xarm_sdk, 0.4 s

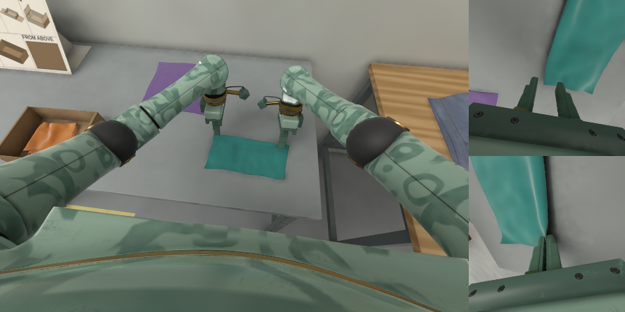R 480 -112 804, -41 -1 -91, 91 1 -41, 2. L 499 110 837, -12 -1 -99, -99 -1 12, 31. Base. Head 7 63. Camera 114 8 1400, 45 5 -89, 12 -99 0
right.set_servo_cartesian([480.2, -111.6, 803.5, -155.7, 0.2, 90.9])
right.set_gripper_position(18)
left.set_servo_cartesian([499.4, 110.3, 837.4, 173.2, -0.4, -89.2])
left.set_gripper_position(239)
base.move(0.0, 0.0, 0.0)
head.move(6.9, 63.0)

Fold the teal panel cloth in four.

right.set_gripper_position(0)
left.set_servo_cartesian([497.2, 110.3, 842.7, 174.3, -0.5, -89.2])
